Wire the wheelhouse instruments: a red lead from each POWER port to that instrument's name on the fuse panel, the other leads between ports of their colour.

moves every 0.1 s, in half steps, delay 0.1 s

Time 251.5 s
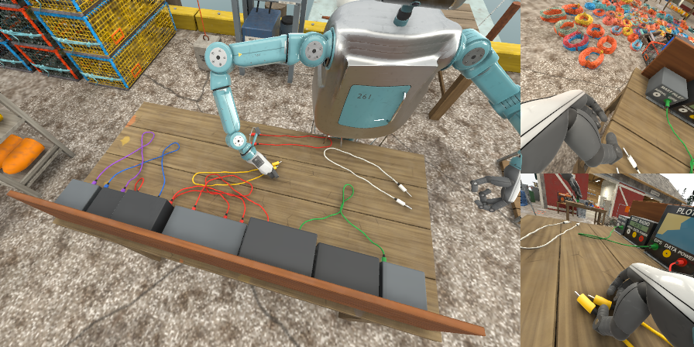C559 R509712382539589524554499416011t518528607i518566608m506543574e464616434 L665672332418557504465444575014t517474606i517432608m507457574e722651415

Rt500505500i500495500
hold
Ri501495500
Ri501495500
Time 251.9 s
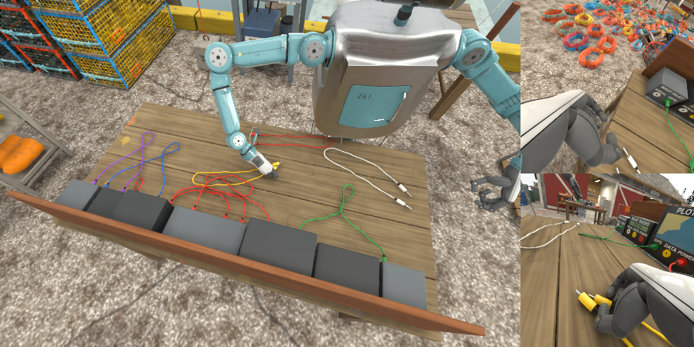C559 R509712382539589524554499416004t518533607i518561608m506543574e464616434 L665672332418557504465444575014t517474606i517432608m507457574e722651415

Ri501495500
Rt500502500i500495500
Rt500500499i500499500
Rt501508496i502491495m500500499
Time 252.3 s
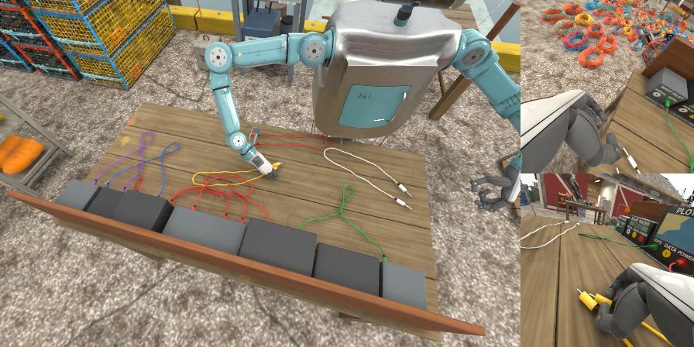C559 R509712382539589524554499416002t518533607i518558609m506543574e464616434 L665672332418557504465444575014t517474606i517432608m507457574e722651415

Rt502517490i504483489m500500497
Rt503525484i505477482
R500498500m500500497
R500492500t503525483i506477482m500500497
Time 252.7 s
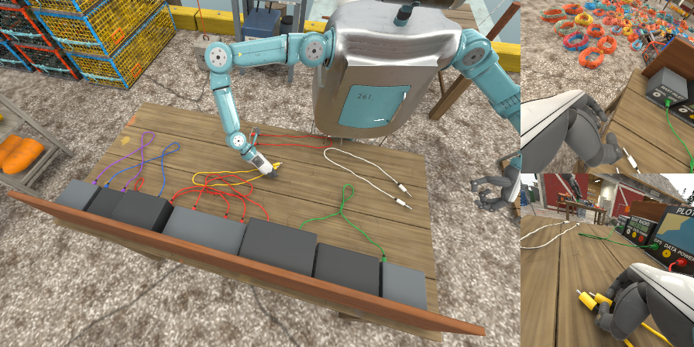C559 R509711382539589524554499416001t518534607i518557608m507543570e464616434 L665672332418557504465444575014t517474606i517432608m507457574e722651415

R498476498m500500497
R496454498m500500497
R494442498
R496446498m500500497
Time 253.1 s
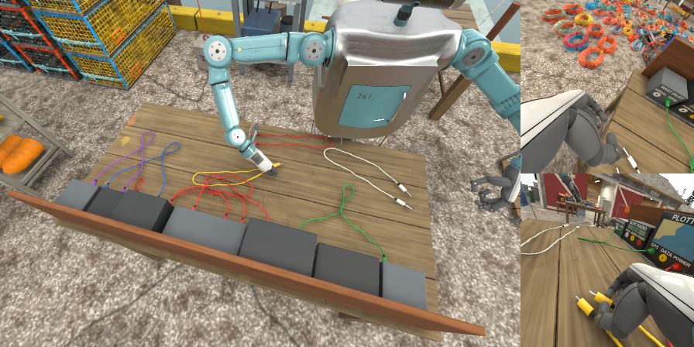C559 R508703382538589524554499416000t518535607i518557609m507543567e464610437 L665672332418557504465444575014t517474606i517432608m507457574e722651415

R496460496
R498480498m500500497
hold
hold
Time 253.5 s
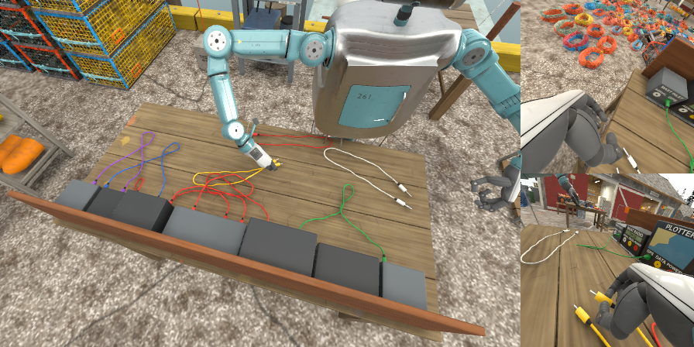C559 R508698381539589524554499416000t518535606i518557609m507543564e464607438 L665672332418557504465444575014t517474606i517432608m507457574e722651415

Rm500501499
hold
hold
R507496482502510502500
R515490464506522506500
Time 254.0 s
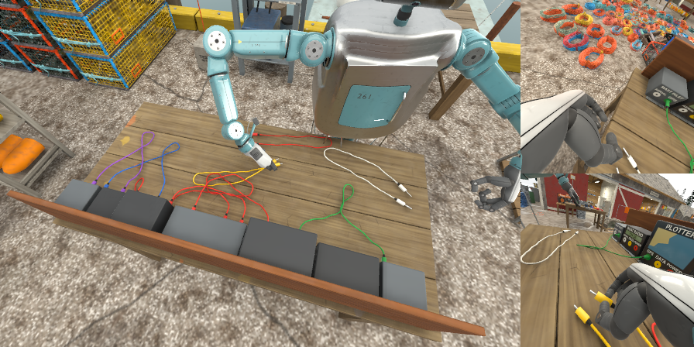C559 R508698380539589524552500414000t518535606i518557609m507544563e464607438 L665672332418557504465444575014t517474606i517432608m507457574e722651415

R522486455506530506500
R524486451506532506500
R524486449506532504500
R526484449506534504500
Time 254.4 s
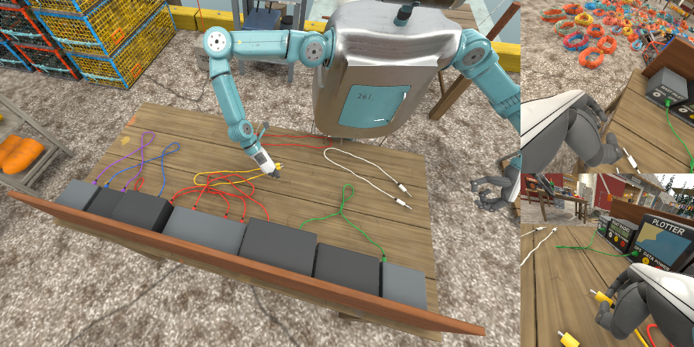C559 R513695370539590519532507405000t518535606i518557609m507544563e464608436 L665672332418557504465444575014t517474606i517432608m507457574e722651415

R526484449508534504500
R524484449508534504500
R522484447508534504500
R530484437510542504500
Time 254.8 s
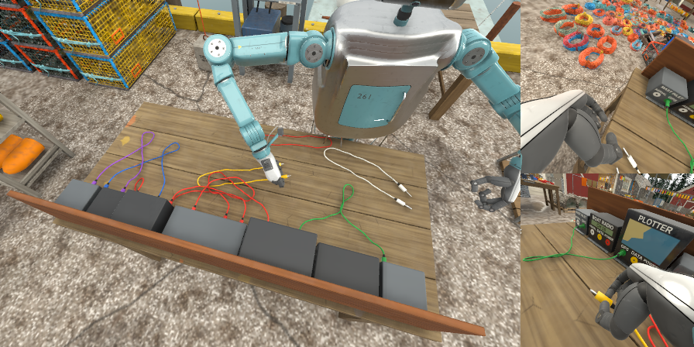C559 R518692359541590515508513401000t518535606i518557609m507544563e464614433 L665672332418557504465444575014t517474606i517432608m507457574e722651415

R539482425512552504500
R545484423514560502500
R548490432514562502500
R552498442514562500500
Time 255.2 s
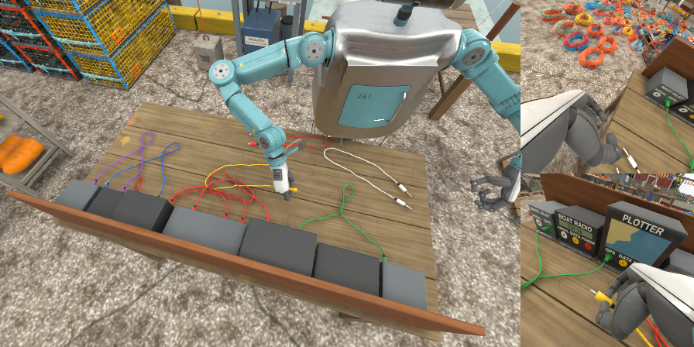C559 R527689343543590507468523408000t518535606i518557609m507544563e469634421 L665672332418557504465444575014t517474606i517432608m507457574e722651415

R556500446514560498500
R556500448516560497500
R556500448516560495500
R558502450514558494500
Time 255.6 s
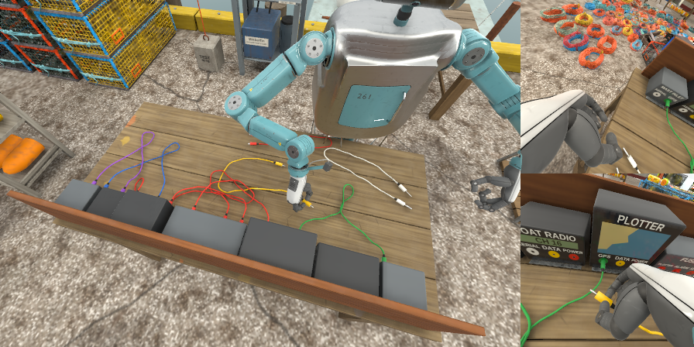C559 R539688331547588497433533433000t518535606i518557609m507544563e484650403 L665672332418557504465444575014t517474606i517432608m507457574e722651415

R558504452512558492500
R559508460512558490500
R563514470510558488500
R565518480508558488500
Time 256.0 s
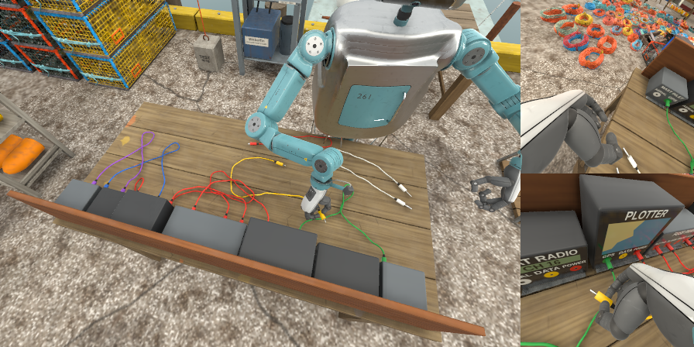C559 R552690322549586484415543470000t518535606i518557609m507544563e502657389 L665672332418557504465444575014t517474606i517432608m507457574e722651415

R567522486508558488500
R566522488506558486500
R567524486504558486500
R553530480502548488500e567512486
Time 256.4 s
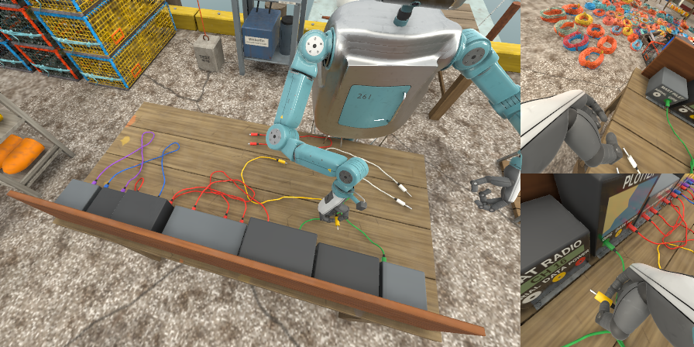C559 R566694318547582468415552509000t518535606i518557609m507544563e521663384 L665672332418557504465444575014t517474606i517432608m507457574e722651415

R535538469500536490500e548504490
R511538456498522494500e532494487
R494532450
R488520454
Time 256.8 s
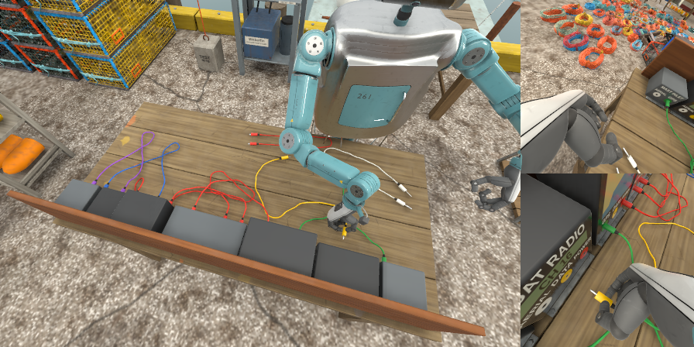C559 R569702308544580460421556524000t518535606i518557609m507544563e529662381 L665672332418557504465444575014t517474606i517432608m507457574e722651415

R489510466
R493502482
R496500494
R500500498500500500500
